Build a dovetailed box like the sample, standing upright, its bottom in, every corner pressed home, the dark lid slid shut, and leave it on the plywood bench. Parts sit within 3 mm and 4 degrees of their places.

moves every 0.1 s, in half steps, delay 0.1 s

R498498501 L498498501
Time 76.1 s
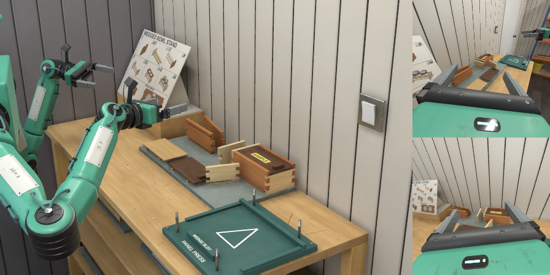C522 R467628638566507574575494434110e411651510 L403638743592507460460520411110e316718747

R498494501 L498494501
R497486499e500488500 L498486501e500486500
R496472499e500472500 L497472499e499472496
R496458499e500460500 L496458499e499460498
R497448499e503454503 L496448499e505454507
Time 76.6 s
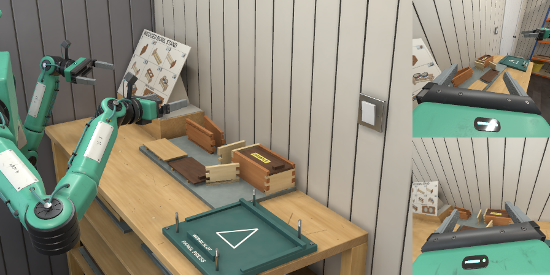C522 R467624638566507574575494434110e411648510 L403634743592507460460520411110e316714748

R498446501e505452502 L498446501e508452510
R498448501e505454502 L498450501e506454506
R498454501e503458501 L498454501e503458501
R497456499e501460502 L497456499e499458498
R496458499e500460500 L497458499e497458497
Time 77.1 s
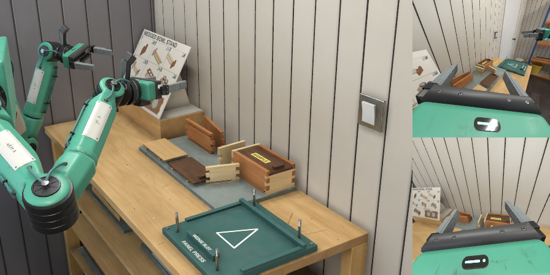C522 R467611638566508574575494434110e412636510 L403621743592507460460519411110e318702749

R496454499e501456502 L497456499e499458498
R498454501e503456501 L496456501e502456499
R498456501e503458501 L498456501e502458499
R498458501e501460502 L498458501e499458498
R497458499e500458500 L497458499e499458498
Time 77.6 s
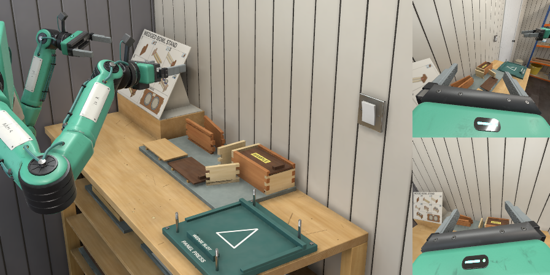C522 R467599638566508574575494434110e412624510 L403609743592507460460519411110e317691749

R497462499e498462501 L496462499e497462492
R496474499e498470501 L496474499e493470487
R496488501 L498488501e495486491
hold
hold
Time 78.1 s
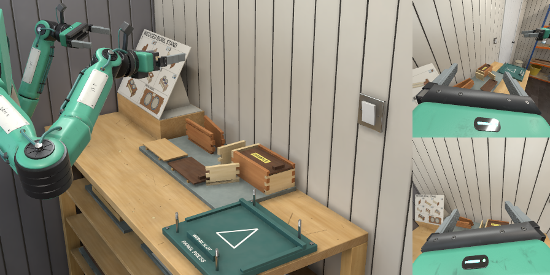C522 R467593638566507574575494434110e411615510 L403603743592507460460520411110e316682747

hold
R497496499
L496498499 B500499500
B504493502
B510482505
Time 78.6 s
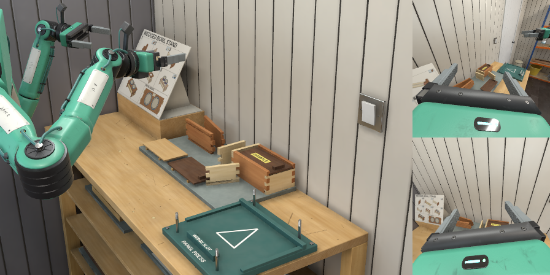C522 R467593638566507574575494434110e411616510 L403603743592507460460519411110e316682747

B516469508
B522458510
B526451511
B528447513
B528447513
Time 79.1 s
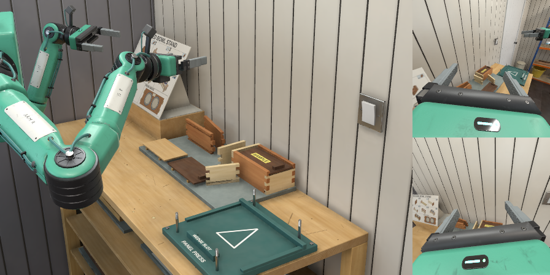C522 R484593626564508576577494436110e429615499 L416603729593507463463520409110e327682733

B526451512
B522459510
B517468508
B511480505
hold
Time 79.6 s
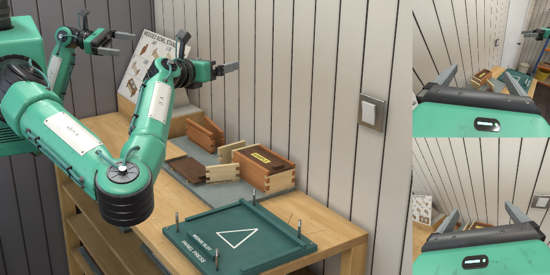C522 R502593614561507579579494439110e454615484 L430603714594508467466520408110e341682714

hold
hold
hold
hold
hold
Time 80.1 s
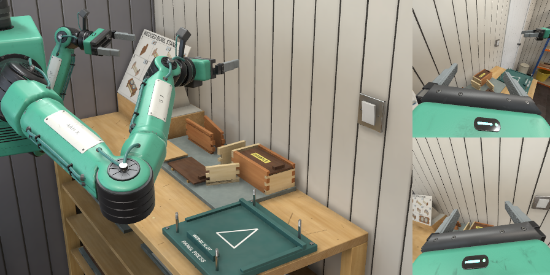C522 R501593615561507579579493440110e455615483 L430603715594507467466519408110e343682713

hold
hold
R495508510496492499500 L502498516499492503500
R496522518492484501492 L509500531496484506492
R498534526485476501500 L515500543494476508500
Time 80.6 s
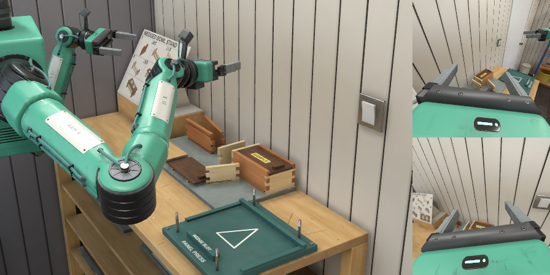C522 R501595616558509581582492443110e456615483 L431603717595508471470518406108e343682713

R498544530484470502479 L518502551493470511487
R497546533481468500500 L517504555493466511500
R496542531483470500500 L515504550493468509500
R496524518489480500500e515460507 L509502531496480506500
Re508454497
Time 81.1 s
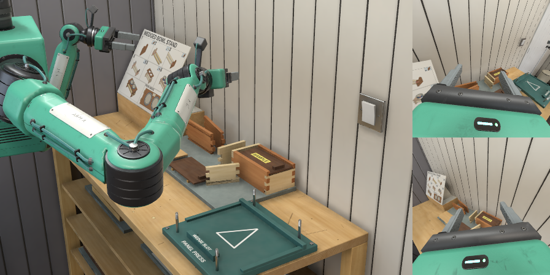C522 R502606624535522591593487467087e459607484 L436604730599516496494511401089e346680718

R495498498500498500500e503456497 L496498499500498500500
Re502464499
Re504462501 Le503498497
R498500501e504464501 L498500501
Re505466502
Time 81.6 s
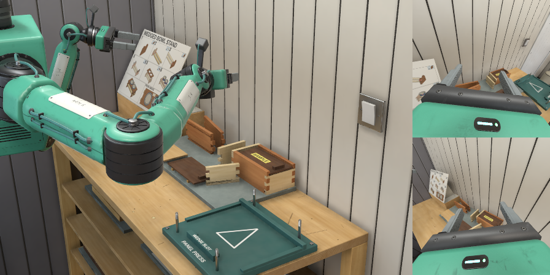C522 R501606624533522592594486469087e460596483 L436604730599516498496511401089e346679717

Re504466501
Re501466502
Re503470501
Re501470504 Le503502503
Re503468508
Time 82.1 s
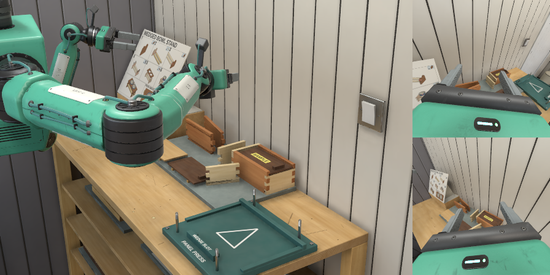C522 R501606624533522592594486469087e460588483 L436604730599516498496511401089e346679717

R498500501500500500486e502474506 L498500501500500500487e507504508
R496508512496492499500e510454518 L505500513497490503500
R493530524489478500484e522418539 L511508532494478506487
R494544532485468499500e531392563 L518514545491468510500
R497546533482466498486e533384582 L522516550491466510488
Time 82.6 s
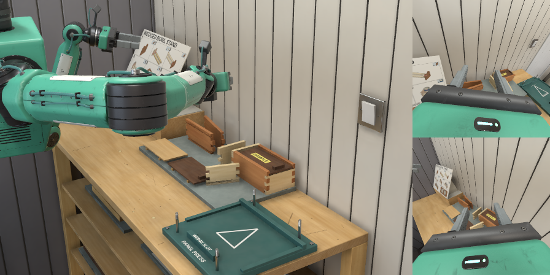C522 R501611627524527593597485480059e462576487 L438605735598520507506508400063e349680719

R499546532482468496500e532398591 L521520548491466510500
R497548529482468496487e530422593 L520522546490466508492
R495548527482468496500e532450591 L521524541490464508500
R495548527482468496500e531466589 L523524541490464508500
R496544525483472495500e529484577 L520524533490470508500
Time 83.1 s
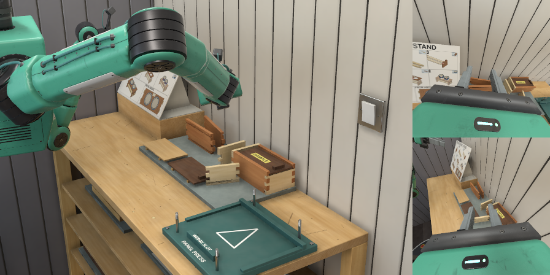C522 R501623635497541591597481512032e470553509 L445611747589529536537500407043e357679718

R498534518488478496500e523494560 L515520524491476505500e525498498
R496526514490482495500e518500547 L511514519495480504500e475476549
R496522512490482495500e517504543 L510510518495482504500e418438618
R495520515492484496500 L512510515494486502500e395396653
R495520517492486496500 L512516515494486502500e399364654
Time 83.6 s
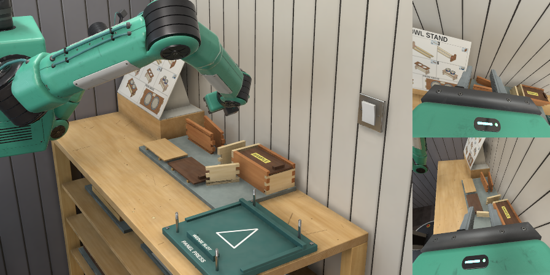C522 R501632640481551584592480533032e476551524 L450616753578536551556497417043e354673728

R498520513492486496500e515508537 L514520510495486504500e427350636
R501520510492486496500e514512533 L513518508495488504500e457350608
R501526510492484496500e516516539 L513520512492484503500e481358585
R501532515489476493500e518518551 L517530519489476504500e512372566
R499540522487472492500e522524562 L521538524487472505500e541406545
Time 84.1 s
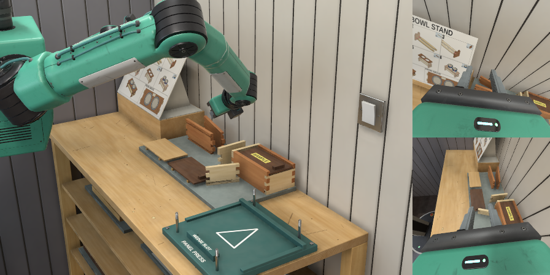C522 R501638644471558576585480548032e479553533 L454622757569541560568494427043e338637760

R502546525486470490500e521530567 L526544527485470505500e561446523
R502548525485468488500e519534567 L529550524485468505500e573478508
R502546523485468488500e517536568 L531552517485466505500e578500498
R502546523485468486500e515540567 L532554512487468505500e579516489
R503546522485470486500e513544567 L534556512486468503500e577524484
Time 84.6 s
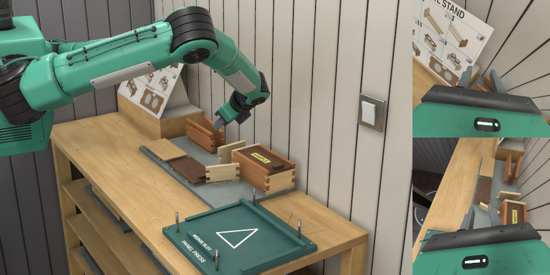C522 R502651651458571557565481573032e484560550 L462635765546552571587489452043e352623766

R503546522485470486500e510546566 L534558512484466503500e576526480
R503546522487468486500e507548568 L535560509484466503500e576524475
R505546521488468485500e504550566 L536564506484468503500e575512478
R505546521488470483500e500552566 L537566504485468501500e573500479
R505544521488470483500e498552566 L537566504485466501500e575492478
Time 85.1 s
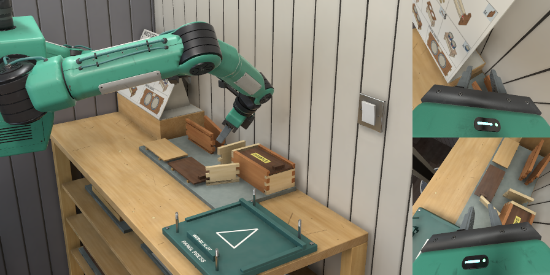C522 R503664658454582534539485591032e487571567 L472652768522564574598487482043e372628761

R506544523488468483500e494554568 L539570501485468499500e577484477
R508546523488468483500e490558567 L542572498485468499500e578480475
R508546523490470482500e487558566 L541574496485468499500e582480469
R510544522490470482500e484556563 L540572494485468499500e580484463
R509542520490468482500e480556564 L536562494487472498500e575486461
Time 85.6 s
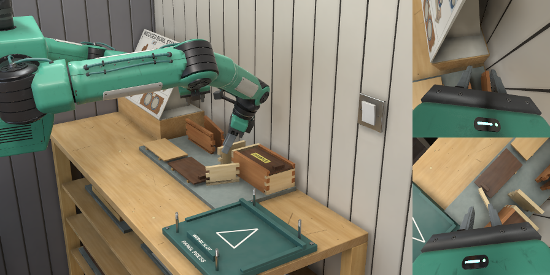C522 R506677665461591512509491599032e485584583 L483672769500573568598487514043e391624755

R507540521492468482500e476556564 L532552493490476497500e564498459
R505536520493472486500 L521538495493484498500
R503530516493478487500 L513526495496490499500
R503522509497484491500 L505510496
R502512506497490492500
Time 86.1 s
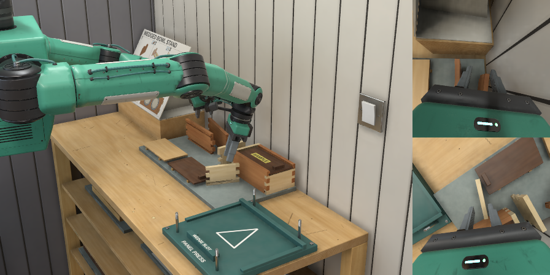C522 R508687670472596496483499599032e480595597 L490684769489578562594488532043e404623747

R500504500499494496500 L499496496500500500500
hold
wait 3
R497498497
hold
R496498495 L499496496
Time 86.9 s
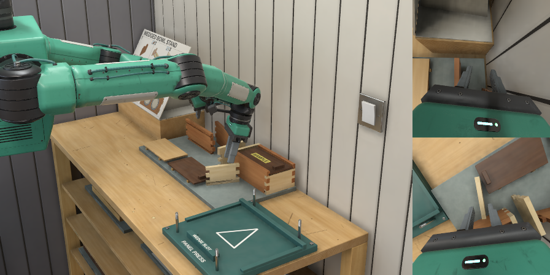C522 R508688671474597494479500598032e478597600 L490684768489578561594488532043e405623746

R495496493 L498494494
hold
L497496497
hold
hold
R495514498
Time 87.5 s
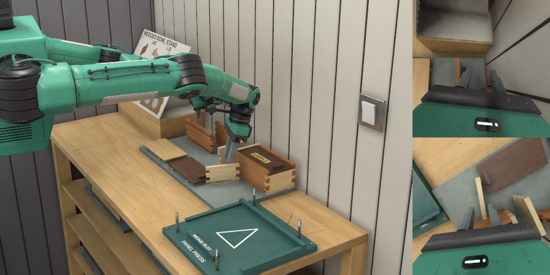C522 R508688671474597494480500598032e478596600 L490684768489578561594488532043e405623746

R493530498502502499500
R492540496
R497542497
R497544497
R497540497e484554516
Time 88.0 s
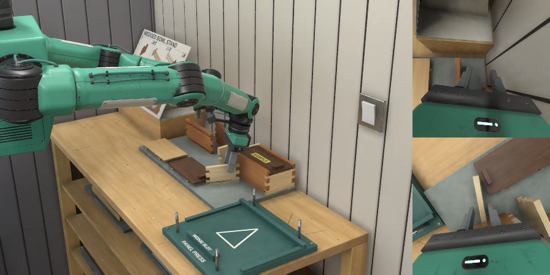C522 R507697671474597495480500598032e477602601 L490684768489578561594488532043e405623746

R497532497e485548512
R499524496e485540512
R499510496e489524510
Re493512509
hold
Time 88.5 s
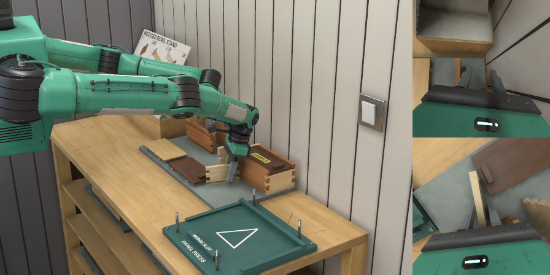C522 R507704671474597495480500598032e475611602 L490684768489578561594488532043e405623746

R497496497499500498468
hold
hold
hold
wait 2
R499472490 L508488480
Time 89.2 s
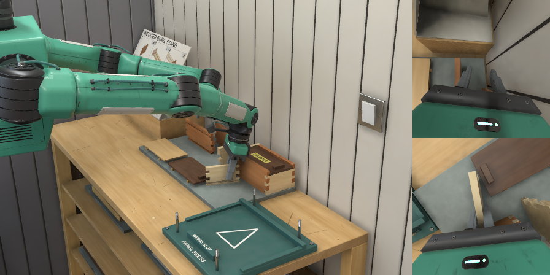C522 R507704671475597495480500598011e475610602 L490684768489578561594488532043e405623746

R498446484500502500500 L520478461
R492440477503514501500 L533468444499498498500
R479452476501526502500 L538468438e549484464
R472468480501534502500 L535488443e549480464
R469482485500538500500 L527510461e541492465
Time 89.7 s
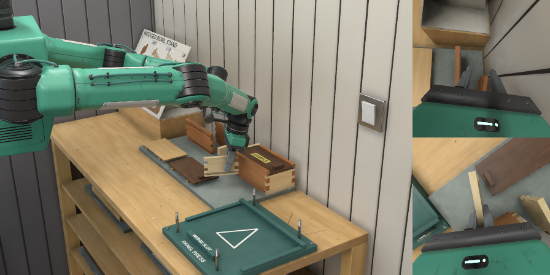C522 R506694667475597498490500599011e481599593 L496679758489578561594488533043e411621741

R469490485500538500500 L513524483498500501500
R469490485501538502500 L504522494
R469490485503538501500 L499514498
R469490485503538501500
R469488485500538500500 L497498497
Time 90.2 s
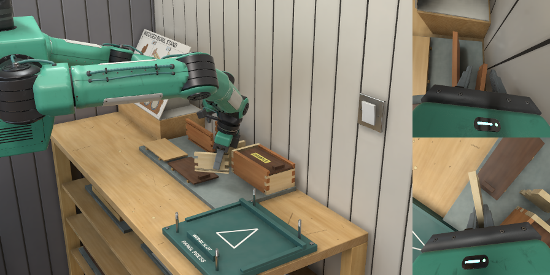C522 R498691664475597507525500597011e485591582 L500683754488579560594488533043e416621737

R471490485500538500500
R472490487501538502500
R471492485501538502500
R471492485501538502500e504486475
R471494485500538500500e504490475
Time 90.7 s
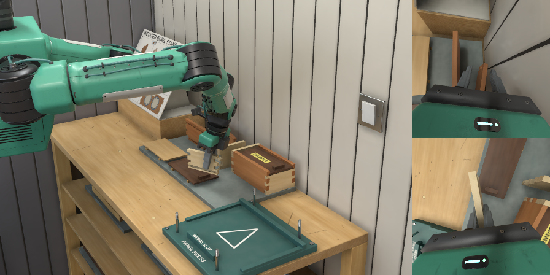C522 R491689661479596515557500582011e487583575 L500683753489579560594488533043e416622737

R471494485500538500500e503492480
R471496485500538500500e503496480
R474496486501538502500e503498480
R474496486501538502500e503502480
R473498484500538500500e505512477
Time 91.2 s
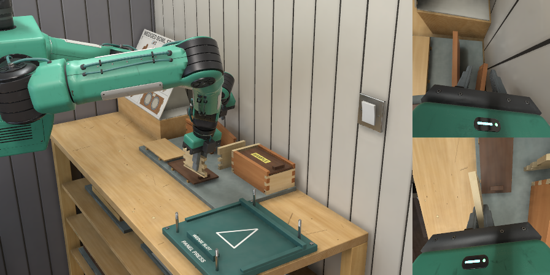C522 R484688657485596522582500557011e488579569 L500683753489579560594488533043e416621737

R471500485500540500500e503510480
R471502485501540502500e503512480
R473502484501538502500e505522477
R471504485500538500500e505524477
R473504484500540500500e502516489
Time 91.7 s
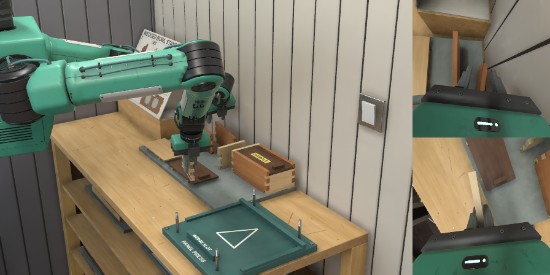C522 R477689653493596526597501525011e488581563 L500683753489579560594488533043e416622737

R473506482500540500500
R471506483500538500500
R471508483500538500500
R471508485501540502500
R473510484501540502500
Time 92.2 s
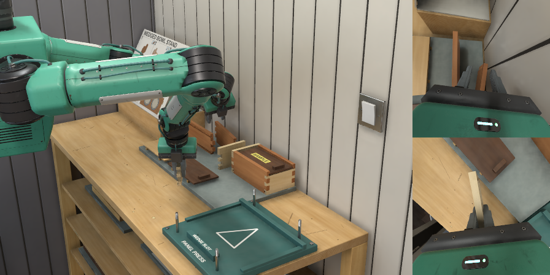C522 R470690649503596526599500490011e489583561 L500683753489579560594488533043e416622737

R473512482500538500500
R472512480500538500500
R473512482500538500500e502530499
R473512482500540500500e499530504
R473512482500540500500e499530504
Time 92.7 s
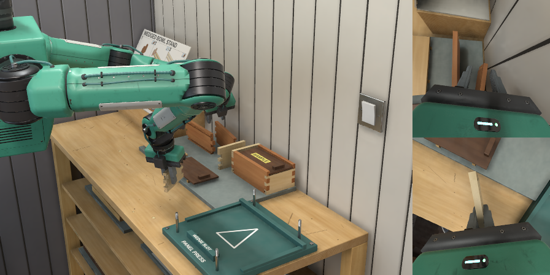C522 R462694645512596524588501452011e489592560 L500683753489579560594488533043e416622737

R473512482500538500500
R473512482500538500500
R473512482500538500500
R473512482500538500500
R475516483500534500500e496532508
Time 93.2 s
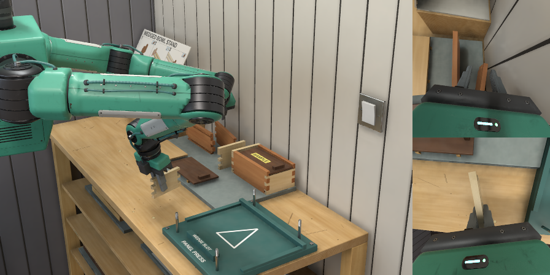C522 R456697641519596518568501427011e489600561 L500683753489579560594488533043e416621736

R481520488500528500500
R492526494500518500500
R500528500
R502518499
hold
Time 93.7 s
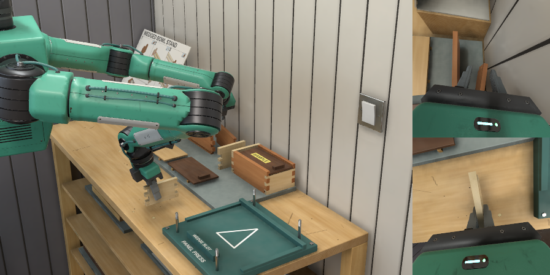C522 R453703639522597514551501414011e488608563 L500683753489579560594488533043e416621736

R499498498
hold
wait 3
R500498500
R501498502
hold
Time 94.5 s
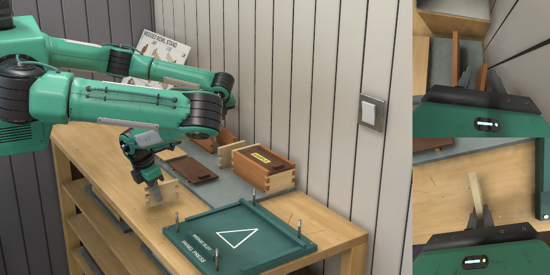C522 R453704639522597514551501414011e487609562 L500683753489579560594488533043e416621737

hold
hold
L502516499
L504536499502500499500
L502548499
L504546499
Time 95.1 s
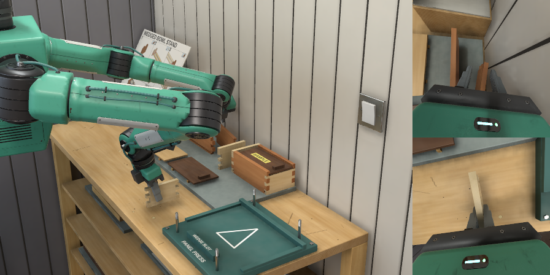C522 R453704639522597514551501414011e487609563 L501687754489579561594488533043e417623735

L502540499
L502528499
L500512500
L497502499
hold
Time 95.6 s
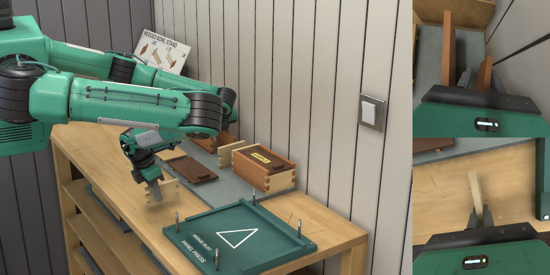C522 R453704639522597514551501414011e487609563 L502697754489578561594488533043e419627730

L497498499500500500460
L497496499500500500460
L497496497500500500463
hold
L497498499
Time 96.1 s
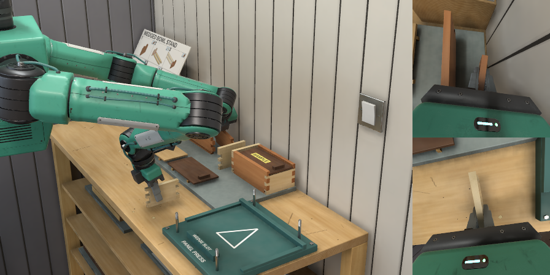C522 R453704639522597514551501414011e487609563 L502697754489578561594488533012e419627730

hold
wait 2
L492472496
L487444494500502500500
L481416488500506500500
L476404479500514500500
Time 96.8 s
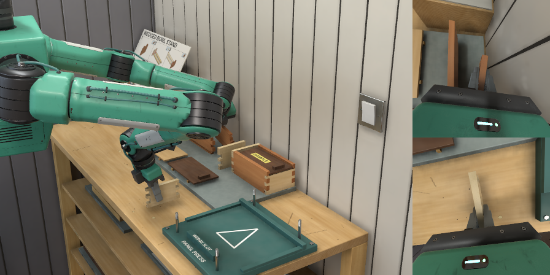C522 R453704639522597514551501414011e487609563 L500690753489578561594488532012e417625734

L479416469500524500500
L485438463501532502500
L490458459501536502500
L494464458501538502500
L492468458501538502500
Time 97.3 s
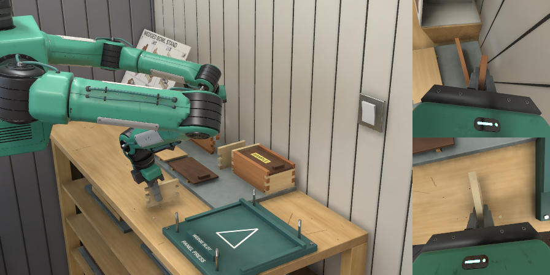C522 R453704639522597514551501414011e487609563 L496673745505578562599488506012e409617745

L492468458501538502500
L492468458501538502500
L494468458501536502500
L492468458501536502500
L491470456501538502500
